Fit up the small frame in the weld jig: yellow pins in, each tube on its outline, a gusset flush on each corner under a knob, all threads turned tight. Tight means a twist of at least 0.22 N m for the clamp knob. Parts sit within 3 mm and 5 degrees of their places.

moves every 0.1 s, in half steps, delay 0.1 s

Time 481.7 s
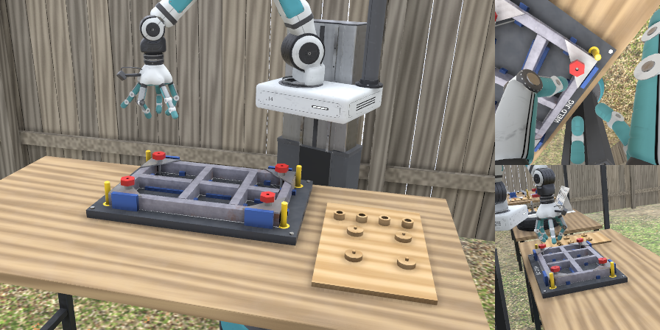C520 R429593620500600500559499581052t500466646i610465632m519528646r480528646l387464629e507468638

done
